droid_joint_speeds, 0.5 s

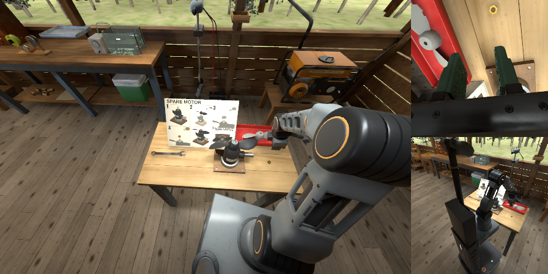R joints 0 16 120 -18 35 -82, 477 -33 188, 18 -18 -97, -98 -12 -16, 38. Torso joints 512. Base. Head 17 53. Camera 11 188 752, 57 18 -80, 29 -96 0

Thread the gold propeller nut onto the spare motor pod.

[0.29, 0.66, -0.23, 0.56, -0.18, -0.24, 0.60, 0.000, 0.000, 0.000, 0.000, 0.00, 0.00]
